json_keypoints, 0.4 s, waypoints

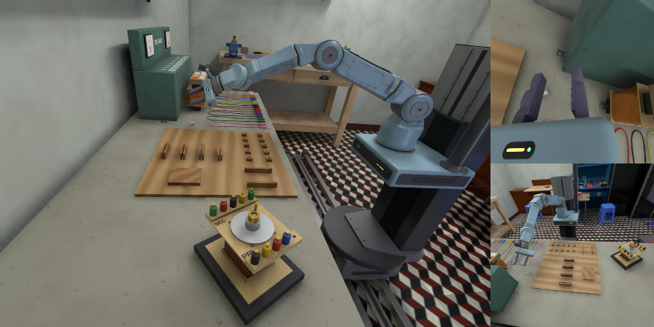R 926 -60 123, 92 -3 -39, 21 -81 55, 37. Base. Camera 809 878 377, -11 -85 -51, -99 7 9
{"arm": {"points": [815.5, -56.2, 169.5, 920.0, -36.9, 106.8, 931.8, -82.9, 138.2]}, "base": [0.0, 0.0, 0.000]}

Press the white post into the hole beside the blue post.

{"arm": {"points": [833.8, -85.7, 131.1, 920.5, -34.6, 59.9, 937.3, -88.9, 64.2]}, "base": [0.0, 0.1, 0.000]}
